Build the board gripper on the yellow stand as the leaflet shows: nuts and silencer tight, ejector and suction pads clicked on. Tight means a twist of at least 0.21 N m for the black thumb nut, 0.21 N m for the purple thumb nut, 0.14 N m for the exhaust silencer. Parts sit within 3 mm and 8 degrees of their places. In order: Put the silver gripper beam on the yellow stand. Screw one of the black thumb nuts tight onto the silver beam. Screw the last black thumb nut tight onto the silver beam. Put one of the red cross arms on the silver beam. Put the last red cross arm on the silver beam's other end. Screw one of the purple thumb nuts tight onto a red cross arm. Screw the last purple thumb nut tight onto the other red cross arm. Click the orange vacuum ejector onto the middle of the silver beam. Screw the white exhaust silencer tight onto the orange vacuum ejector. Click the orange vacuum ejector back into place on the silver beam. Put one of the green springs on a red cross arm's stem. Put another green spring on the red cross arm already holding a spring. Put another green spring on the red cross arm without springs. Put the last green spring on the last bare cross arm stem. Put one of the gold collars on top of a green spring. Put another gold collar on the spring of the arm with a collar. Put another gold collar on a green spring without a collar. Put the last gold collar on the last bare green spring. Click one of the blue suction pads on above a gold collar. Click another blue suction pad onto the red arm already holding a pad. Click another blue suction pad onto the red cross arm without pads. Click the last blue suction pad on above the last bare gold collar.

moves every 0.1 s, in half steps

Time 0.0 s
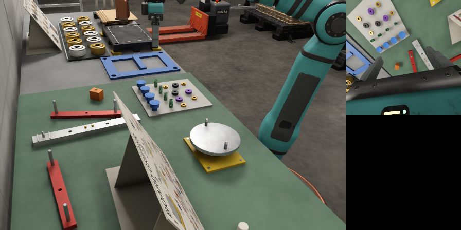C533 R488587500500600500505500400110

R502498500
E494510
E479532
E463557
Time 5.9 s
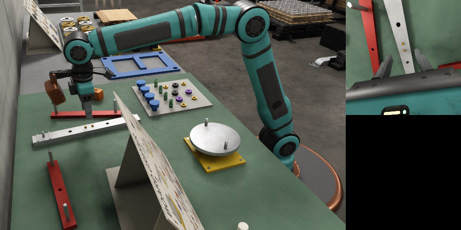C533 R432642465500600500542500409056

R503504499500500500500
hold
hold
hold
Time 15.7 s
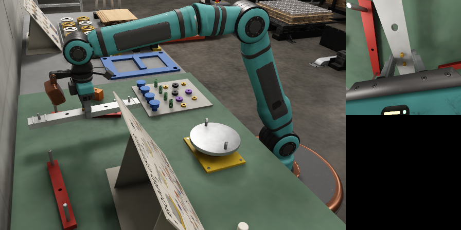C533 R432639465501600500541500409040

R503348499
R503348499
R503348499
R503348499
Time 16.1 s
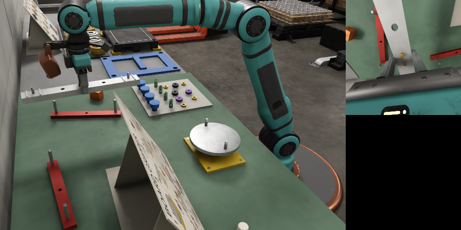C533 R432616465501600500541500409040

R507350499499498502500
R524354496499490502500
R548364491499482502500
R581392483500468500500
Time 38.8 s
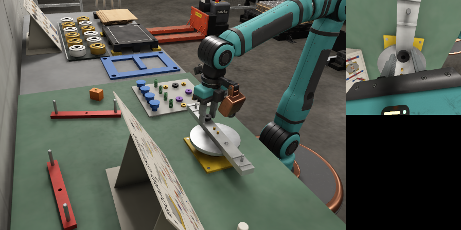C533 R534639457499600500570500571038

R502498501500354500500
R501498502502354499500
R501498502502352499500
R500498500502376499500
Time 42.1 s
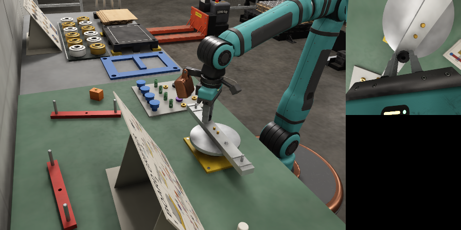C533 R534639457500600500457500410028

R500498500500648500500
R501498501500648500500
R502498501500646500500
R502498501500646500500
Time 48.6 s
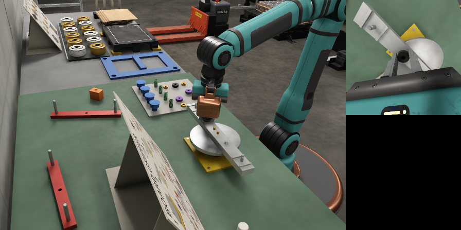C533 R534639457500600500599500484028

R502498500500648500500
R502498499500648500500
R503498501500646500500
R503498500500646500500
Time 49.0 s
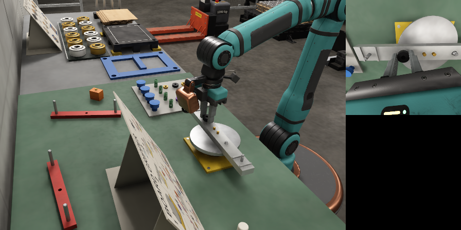C533 R534639457500600500547500412028

R502498501500648500500
R502498501500648500500
R502498500500648500500
R502498500500648500500
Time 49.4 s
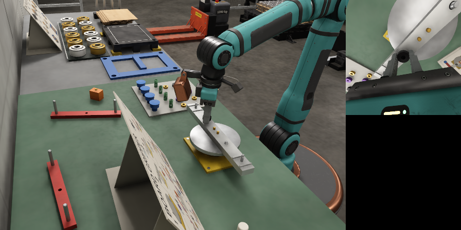C533 R534639457500600500467500406028

R502498500500648500500
R502498499500648500500
R502498499500648500500
R503498500500648500500
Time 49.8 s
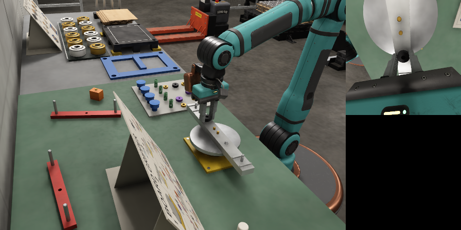C533 R534639457500600500408500460028

R503498499500648500500
R502498501500646500500
R502498500500646500500
R502498500500640500500
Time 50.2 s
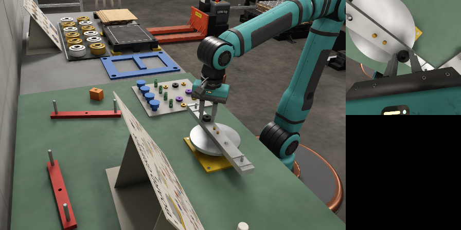C533 R534639457500600500408500540028

R502498499500602500500
R502498499500558500500
hold
hold
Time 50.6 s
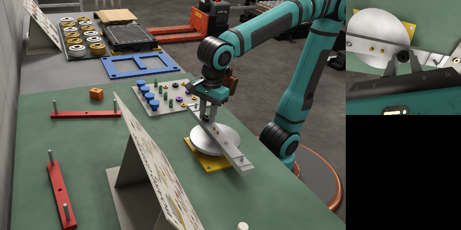C533 R534639457500600500427500569028

hold
hold
R501498499500500500510
hold
hold
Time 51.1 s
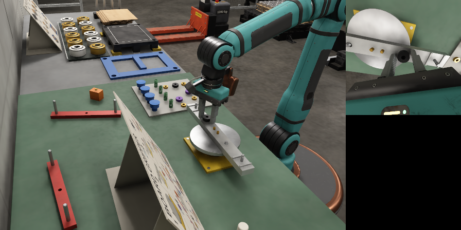C533 R534639457500600500428500569038

R501498501
R501498501500474500500
R501498501500432500500
R501498501500390500500
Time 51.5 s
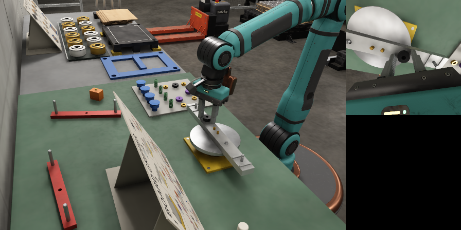C533 R534639457500600500420500560038

R501498502500366500500
R501498502500356500500
R502498501500354500500
R502498502500352500500
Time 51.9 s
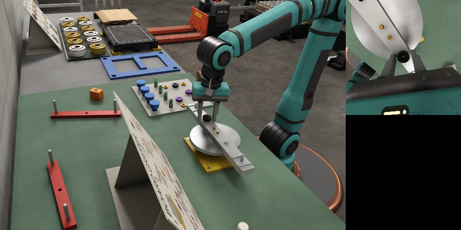C533 R534639457500600500401500488038

R502498500500352500500
R502498501499352502500
R502498501499352502500
R501498501499352501500
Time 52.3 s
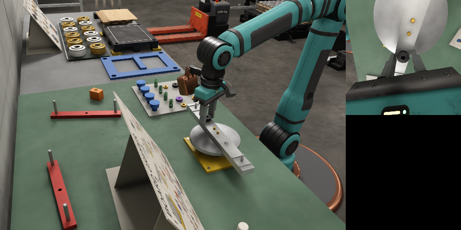C533 R534639457500600500442500419038

R501496502500354500500
R503498501500354500500
R502498502500354500500
R502498500500352500500
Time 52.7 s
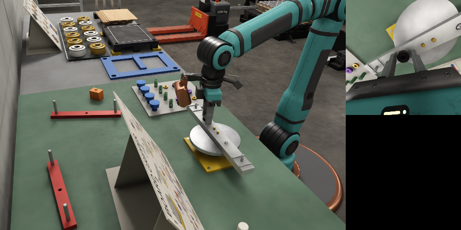C533 R534639457500600500520500402038

R502498500500352500500
R500498500500352500500
R502498501500352500500
R501498501500352500500
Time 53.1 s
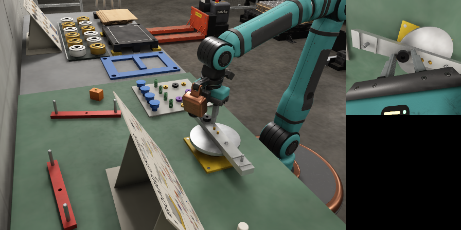C533 R534639457500600501585500448038

R501498502500352500500
R501498502500352500500
R500498502500354498500
R502498500500354498500
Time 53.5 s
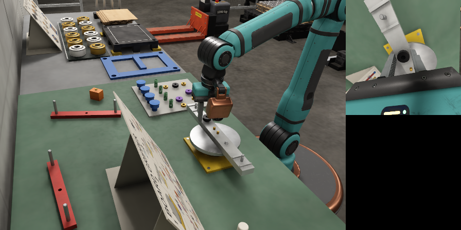C533 R534639457499600500598501517038

R502498501500352500500
R502498501500352500500
R502498501500352500500
R501498502500352500500
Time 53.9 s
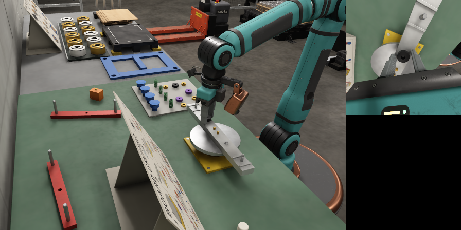C533 R534639457500600500546500589038

R500498500500352500500
R502498499500378500500
R502498500502422500500
R502498500502462500500
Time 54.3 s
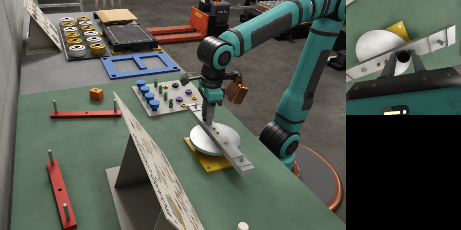C533 R534639457500600500477500597038

hold
R501498502500496500482
hold
hold
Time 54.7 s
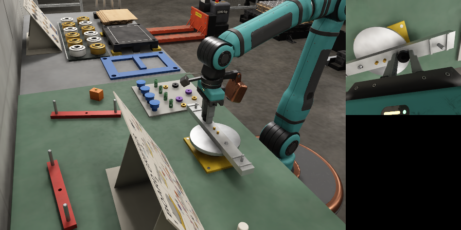C533 R534639457500600500471500596028

hold
R502498501500526500500
R502498501500568500500
R502498501500610500500
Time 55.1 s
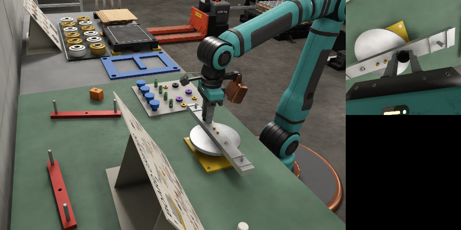C533 R534639457500600500484500599028

R502498500500634500500
R502498500500644500500
R502498500500646500500
R502498499500648500500
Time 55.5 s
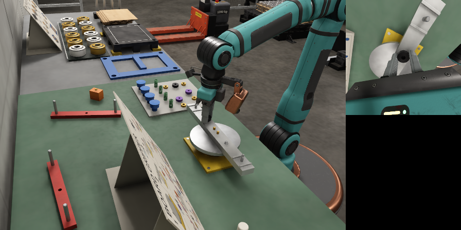C533 R534639457500600500557500582028

R502498499500648500500
R503498500499648501500
R503498499499646502500
R502498501499646502500
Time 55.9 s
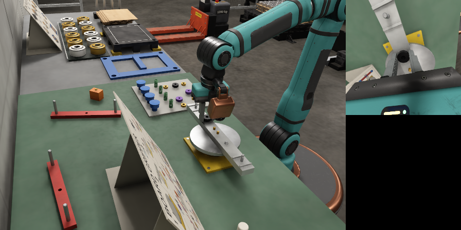C533 R534639457500600500599500515028

R502498500500648502500
R502498500500648500500
R502498499500648500500
R502498499500648500500
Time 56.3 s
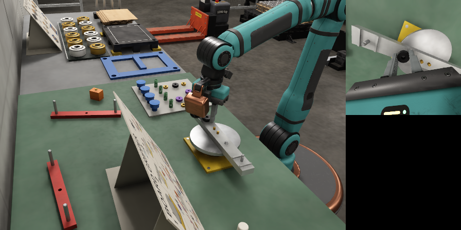C533 R534640457500600500578500438028

R502498499500648500500
R501498498500648500500
R502498501500648500500
R502498501500648500500
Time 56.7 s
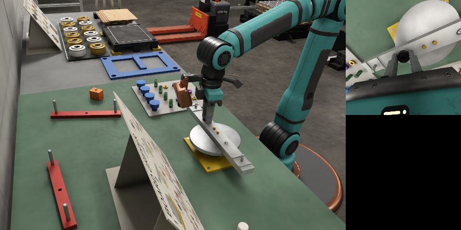C533 R534640457500600500507500400028

R502498500500648500500
R502498500500648500500
R502498499500648500500
R502498499500646500500
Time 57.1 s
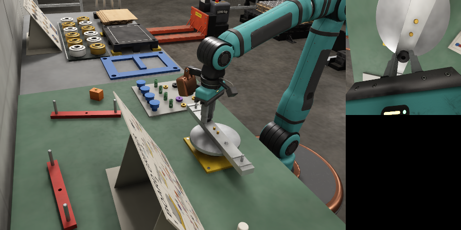C533 R534640457500600500440500420028

R501498501500646500500
R502498501500648500500
R502498501500648500500
R502498500500648500500
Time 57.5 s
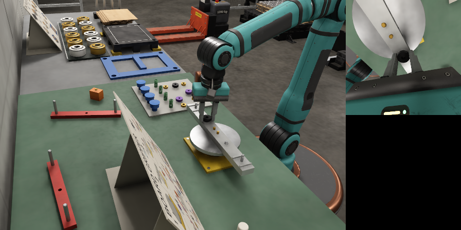C533 R534640457500600500400500500028

R502498500500648500500
R502498500500624500500
R502498499500580500500
hold
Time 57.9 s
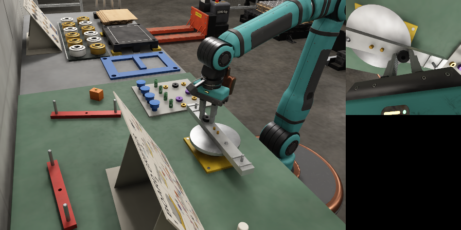C533 R534640457500600500424500565028

hold
hold
hold
R503498500500500500510
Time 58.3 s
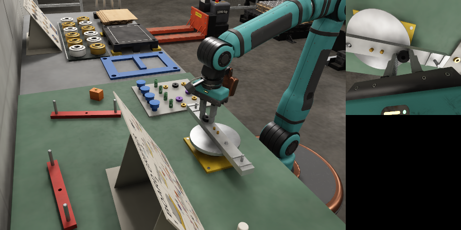C533 R534640457500600500428500569028

hold
hold
hold
R501498501500492500500
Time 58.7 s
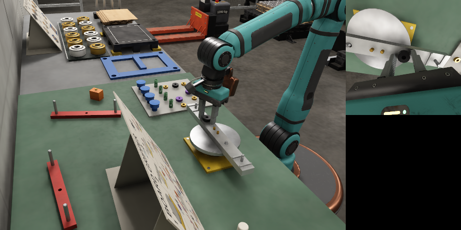C533 R534640457500600500428500569038

R501498501500456500500
R501498501500416500500
R501496502500384500500
R501496502500370500500
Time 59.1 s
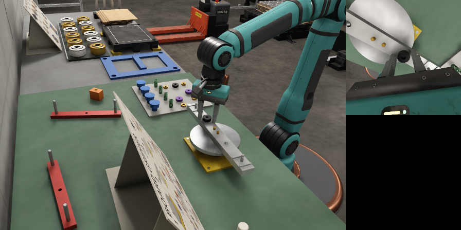C533 R534640457500600500408500540038

R500498500500366500500
R500498500500364500500
R502498500500364500500
R502498500500364502500
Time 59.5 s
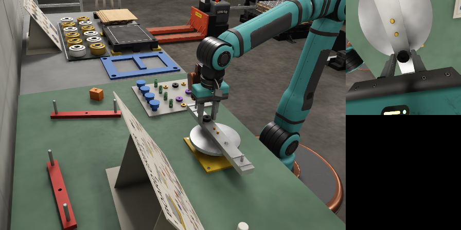C533 R534640457500600500410501457038

R502498501499364502500
R502498501499364502500
R501498501500364500500
R501498502500364500500
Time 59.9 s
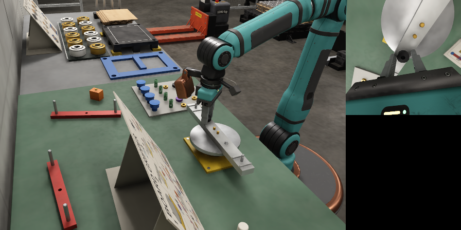C533 R534640457500600500464500407038

R501498502500364500500
R502498501500364500500
R502498502500362500500
R502498500500362500500
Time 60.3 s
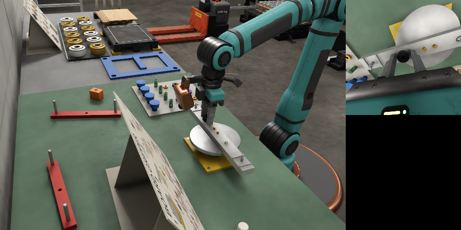C533 R534640457500600500538500408038

R502498501500364500500
R502498501500364500500
R502498501500364500500
R501498502500364500500
